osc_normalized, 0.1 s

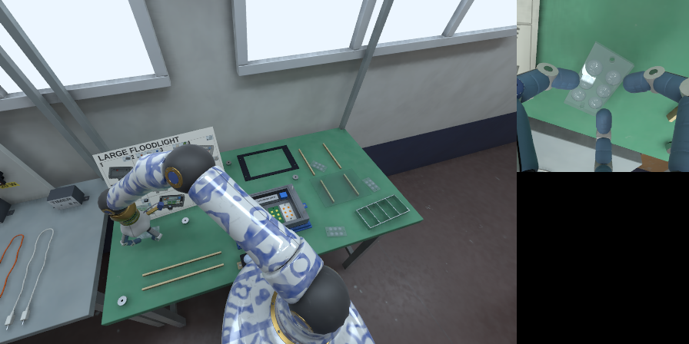R 450 418 842, 5 3 -100, -100 8 -5, 47, tips 0 -34 135, 25 16 134, -26 16 134. Base. Camera 14 130 1605, 61 -19 -77, -29 -96 0

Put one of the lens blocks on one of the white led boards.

[-0.022, -0.154, 0.041, 0.029, 0.012, -0.144, 0.55, 0.000, 0.000, 0.000, 0.000, 0.000, 0.000, 0.000, 0.000, 0.000, 0.000, 0.000, 0.000]
